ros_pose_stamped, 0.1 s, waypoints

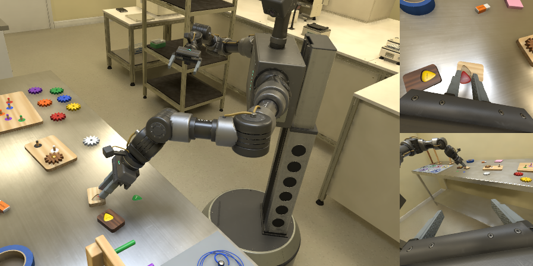R 437 -92 138, 16 93 -34, 99 -14 7, 110. L 564 647 36, 60 22 -77, 34 -94 0, 25. Camera 261 1402 763, 4 -84 -54, -99 -10 8
right_pose: {position: {x: 0.4374, y: -0.0917, z: 0.1381}, orientation: {x: -0.606, y: -0.551, z: -0.452, w: 0.355}}
right_gripper: {position: 0.1100}
left_pose: {position: {x: 0.5642, y: 0.6469, z: 0.0364}, orientation: {x: -0.927, y: -0.163, z: -0.334, w: 0.059}}
left_gripper: {position: 0.0248}

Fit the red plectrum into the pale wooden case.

right_pose: {position: {x: 0.4378, y: -0.0916, z: 0.1385}, orientation: {x: -0.606, y: -0.551, z: -0.452, w: 0.355}}
left_pose: {position: {x: 0.5721, y: 0.6501, z: 0.0351}, orientation: {x: -0.927, y: -0.162, z: -0.333, w: 0.059}}
left_gripper: {position: 0.0233}
